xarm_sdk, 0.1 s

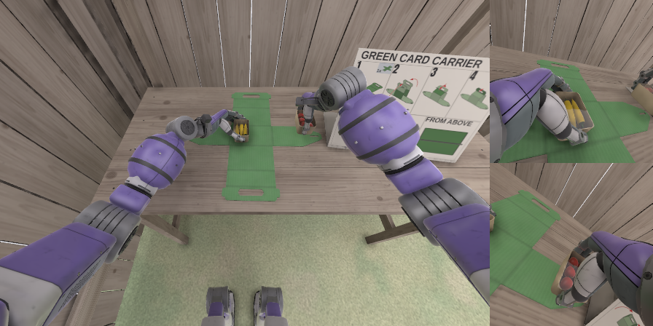R 602 -197 879, 0 0 -100, 100 -3 0, 73, tips 15 3 124, 21 91 125, 4 92 125, -13 92 122. L 608 11 835, -1 -80 -60, -100 2 -2, 78, tips 16 -1 124, 21 -94 125, 4 -94 126, -13 -92 121. Base. Head 0 57. Camera 154 0 1307, 55 0 -84, 0 -100 0
right.set_servo_cartesian([601.9, -196.7, 878.5, 179.9, 0.1, 88.5])
right.set_gripper_position(651)
right.move_thumb(15.0, 2.9, 124.5)
right.move_index(20.6, 91.0, 125.5)
right.move_middle(3.8, 91.7, 125.4)
right.move_ring(-12.7, 91.6, 121.9)
left.set_servo_cartesian([607.8, 11.4, 835.1, -178.5, -53.4, -92.5])
left.set_gripper_position(690)
left.move_thumb(15.7, -1.2, 124.4)
left.move_index(21.1, -94.4, 125.4)
left.move_middle(3.9, -93.8, 125.5)
left.move_ring(-12.5, -92.1, 121.3)
base.move(0.0, 0.0, 0.0)
head.move(0.0, 57.0)

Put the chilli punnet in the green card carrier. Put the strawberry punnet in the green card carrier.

right.set_servo_cartesian([603.7, -195.7, 879.5, 179.8, 0.1, 88.5])
right.set_gripper_position(519)
right.move_thumb(14.6, 12.8, 124.7)
right.move_index(20.5, 85.1, 125.9)
right.move_middle(4.0, 89.2, 125.3)
right.move_ring(-12.7, 89.5, 122.0)
left.set_servo_cartesian([607.6, 11.1, 834.5, -178.6, -53.4, -92.4])
left.set_gripper_position(716)
left.move_thumb(14.7, 0.3, 124.4)
left.move_index(21.1, -96.4, 125.4)
left.move_middle(3.9, -96.7, 125.5)
left.move_ring(-12.5, -94.5, 121.3)
base.move(0.0, 0.1, 0.0)
